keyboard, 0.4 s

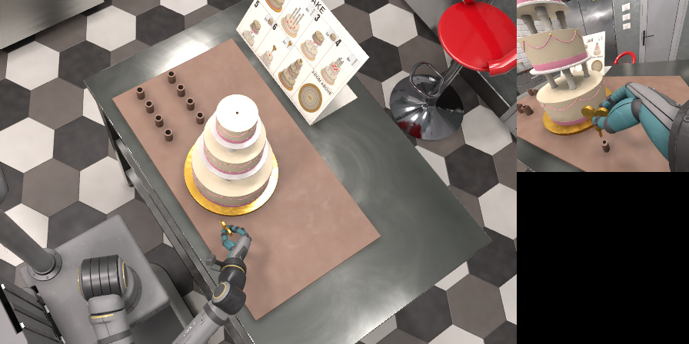R 38 1451 426, -47 56 68, 82 0 57, 1, tips 13 31 104, 17 45 105, 3 46 105. Base. Camera 1570, 8 92 38, 100 -8 0

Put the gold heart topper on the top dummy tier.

> r78 w8 x1
